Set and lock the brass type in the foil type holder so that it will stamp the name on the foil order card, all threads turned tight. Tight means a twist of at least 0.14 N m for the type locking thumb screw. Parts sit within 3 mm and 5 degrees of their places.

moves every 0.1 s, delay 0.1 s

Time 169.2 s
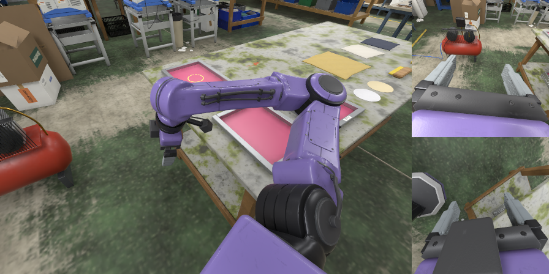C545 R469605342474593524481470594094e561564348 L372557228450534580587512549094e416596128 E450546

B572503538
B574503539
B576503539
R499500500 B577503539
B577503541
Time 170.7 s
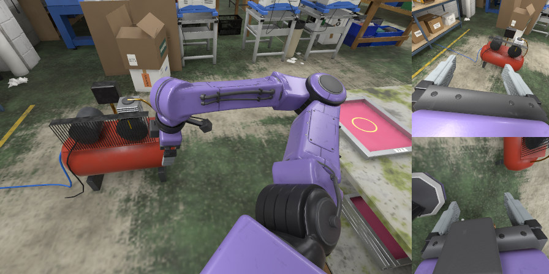C545 R469605342474593524481470594094e561564348 L372557228450534580587512549094e417596127 E450545

B567502534
B564502532
B560502532
B557502531
B554502528
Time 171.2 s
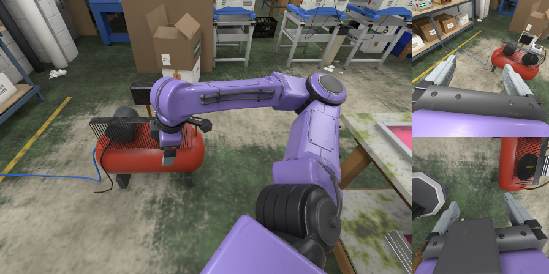C545 R469605342474593524481470594094e562564347 L372557228450534580587512549094e417596127 E450545

B551502525
B547502523
B542501521
B538501518
R502499499 L502499500 B534501516
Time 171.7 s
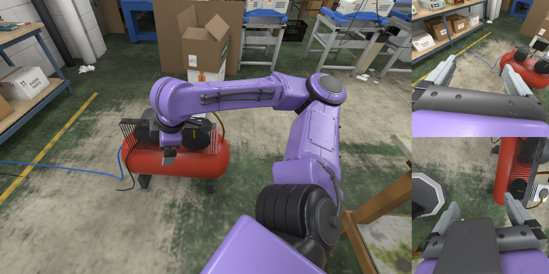C545 R469605342474593524481470594094e563564346 L372557228450534580587512549094e418596127 E450545

B529501514
B524501511
B520501508
B515501506
B510500504
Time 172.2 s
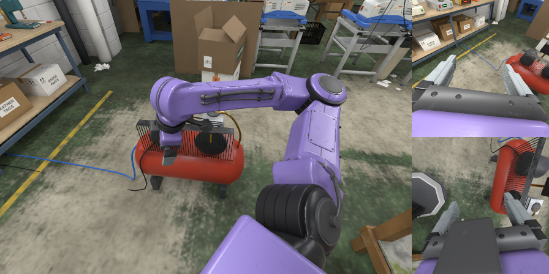C545 R469605342474593524481470594094e565564345 L372557229450534580587512549094e418595127 E450545

B505500503
B502500503
B500500507
B500500511
B501501516
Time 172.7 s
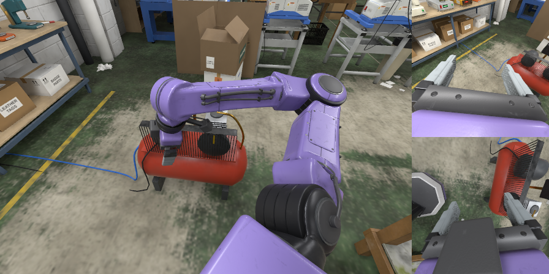C545 R469605342474593524481470594094e565564345 L372557229450534580587512549094e418596126 E450546

B502501520
R499500500 L499500499 B502501524
B502501528
B503501532
L500500499 B504501537
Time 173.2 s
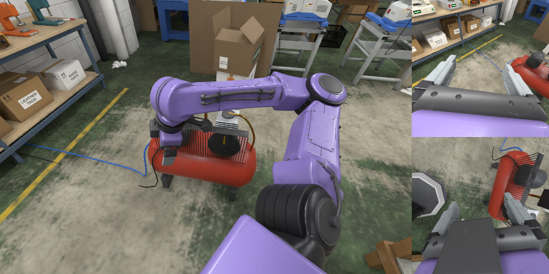C545 R469605342474593524481470594094e563564346 L372557228450534580587512549094e419596125 E450546

B504501540
R499500500 B504501544
B504501548
B504501552
B505501556
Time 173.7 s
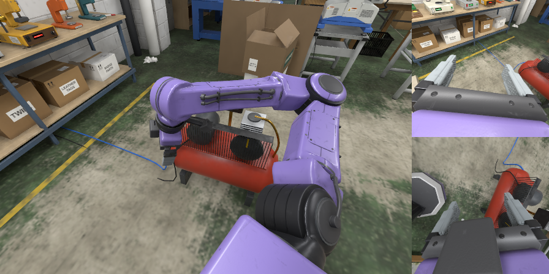C545 R469605342474593524481470594094e562564346 L372557228450534580587512549094e420596125 E450546

B505501560
R499500500 B506501563
L500500499 B506501566
B506501569
L500500499 B506501572
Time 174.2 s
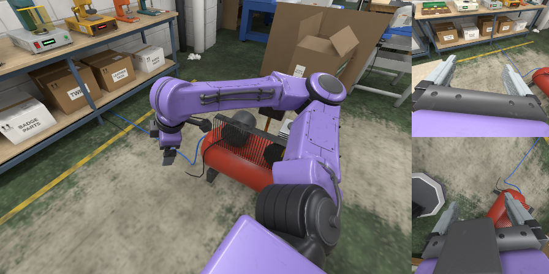C545 R469605342474593524481470594094e561563346 L372557228450534580587512549094e420596124 E450546

R500500499 B506501575
B507501577
B507501580
B507501582
R500500500500499500500 B507502584
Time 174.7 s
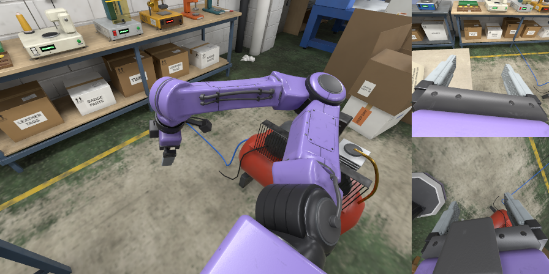C545 R468605342474593524481470594094e561563347 L372557228450534580587512549094e421596124 E450546

B507502585
B507502586
B507502587
B508502589
L500500499 B508502590
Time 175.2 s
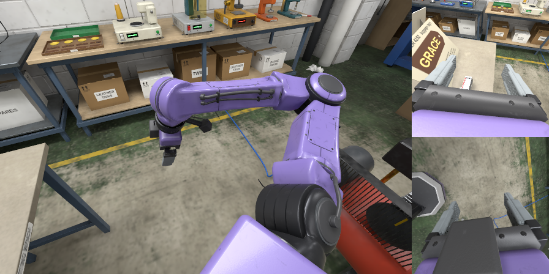C545 R468605342474593524480470593094e560564347 L372557228450534580587512549094e421596124 E450546

B507502590
B507502590
B507502590
B508502590
B507502589
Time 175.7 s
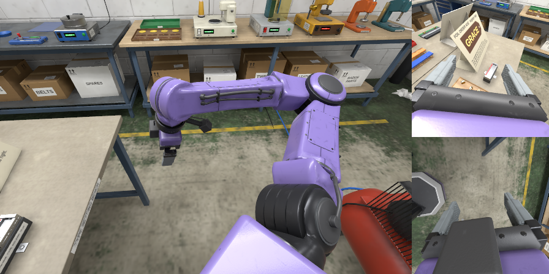C545 R468605342474593524480470593094e560564347 L372557228450534580587512549094e421596124 E450546

R499500500 B507502588
B507503587
B507503587
B507503585
B506503583
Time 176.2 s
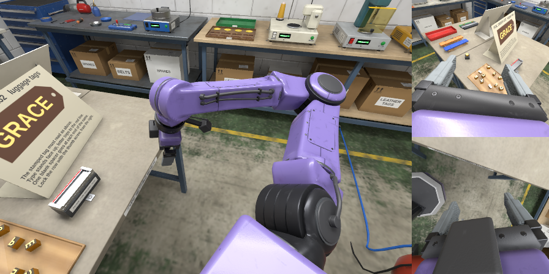C545 R468605342474593524480470593094e560563347 L372557228450534580587512549094e421596124 E450546

B506503581
B505503579
B505503578
B505503576
B505503574
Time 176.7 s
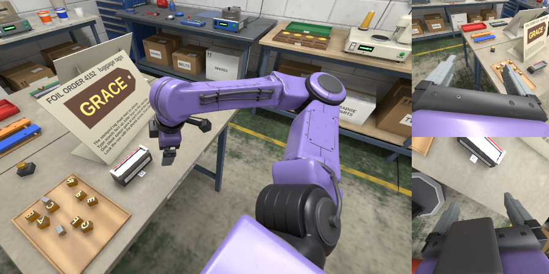C545 R468605342474593524480470593094e561563347 L372557228450534580587512549094e421596124 E450546

R501500500 B505503570
B505503567
B505503564
L500500501 B504504560
B504504557
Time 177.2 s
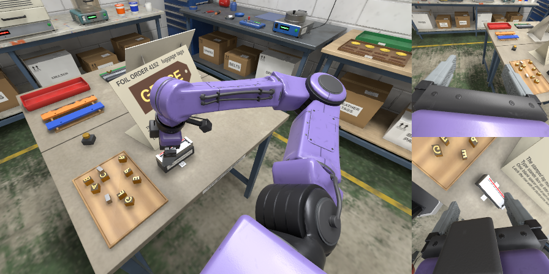C545 R469605342474593524480470593094e562564346 L372557228450534580587512549094e420596125 E450546

B504504553
B504504549
B503504544
B503504541
B503504537
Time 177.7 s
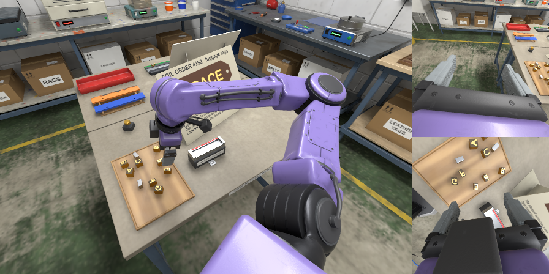C545 R469605342474593524480470593094e563564346 L372557228450534580587512549094e419596125 E450546

B503504532
L500500501 B503504527
R501500501 B503504523
R501500500500501500500 B502503519
R502500500 L501500501 B502503514
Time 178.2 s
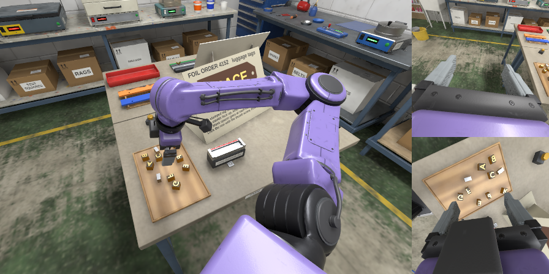C545 R469605342474593524480470593094e565564345 L372557228450534580587512549094e418596126 E450546

B501503510
hold
R500500501
hold
hold
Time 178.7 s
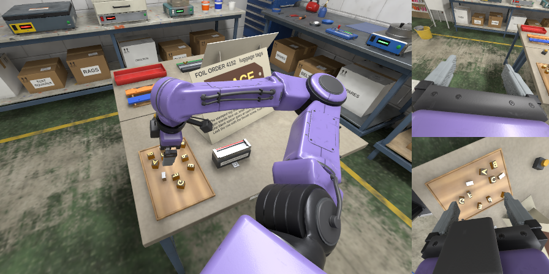C545 R469605342474593524481470594094e565564345 L372557228450534580587512549094e418596127 E450546

hold
R491510501495500495460 B500500500
R483521502489500489460
R482540501483500481460
R487552500480500478480
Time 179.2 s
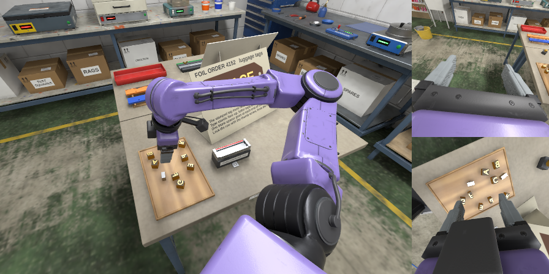C545 R465610343482597517479479596054e555559348 L372557229450534580586512549094e417596127 E450546

R494551499484500483500
R498539499
R501522499
R502509499
Re501505501
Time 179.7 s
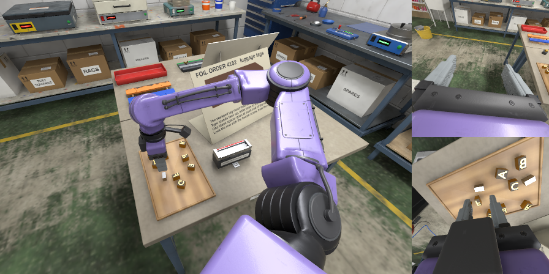C545 R463627342500600500477500597038e546559350 L372557228450534580587512549094e418596126 E450546

hold
hold
hold
R502511500
R504522499
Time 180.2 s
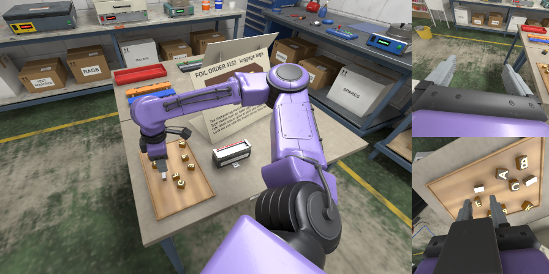C545 R463628342500600500477500597038e546560350 L372557228450534580587512549094e418596126 E450546

R503531499
R502532500
R500528500
R500522500
R500514500
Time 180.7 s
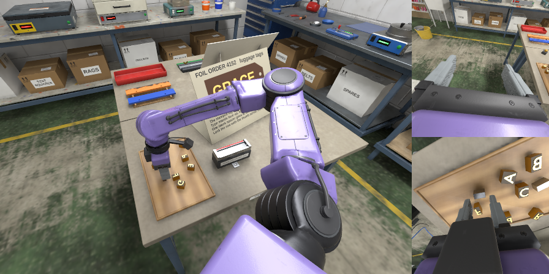C545 R464640342500600500477500597038e545564351 L372557228450534580587512549094e418596126 E450546

R500508500
hold
hold
hold
R500500500500500500462
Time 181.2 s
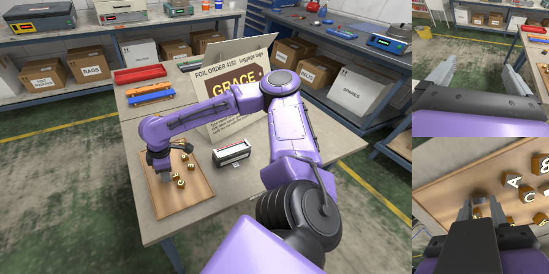C545 R464643342500600500477500597038e544564351 L372557228450534580587512549094e418596126 E450546

hold
hold
hold
R500497500
R500486500e503498499
R502471500500499500500e508496498
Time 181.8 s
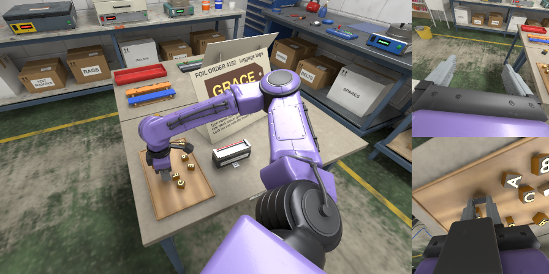C545 R464643342500600500477500597024e544564351 L372557228450534580587512549094e418596126 E450546

R508455503500498500500
R518445506500497500500
R535450513500495499500
R550463519500494499500
R562479524499493499500
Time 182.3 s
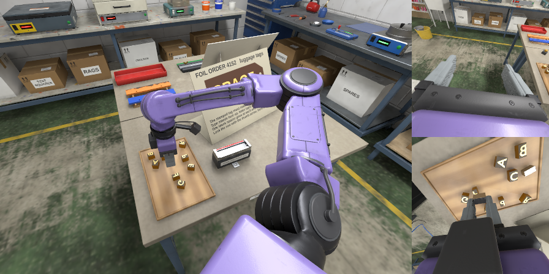C545 R475622346499600500472499596024e559563348 L372557229450534580587512549094e418596127 E450546

R567490526499493499500
R569497526500492499500
R568501525500493498500
R563506523500494498500
R556510520500496498500
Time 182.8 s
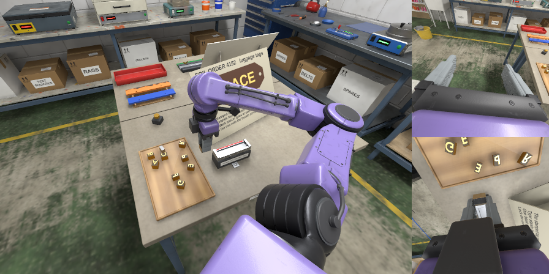C545 R503620357499600500462500592024e583583334 L372557228450534580587512549094e418596127 E450546

R540515515
R524518509
R510514504500499499500
hold
hold
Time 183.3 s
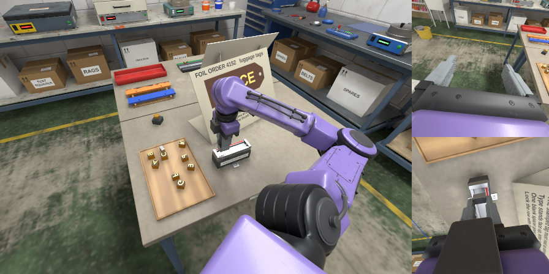C545 R514625361500600499459501591024e588591327 L372557228450534580587512549094e418596126 E450546

hold
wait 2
R501501500501500500500
R501503500
R501505500
R500506500
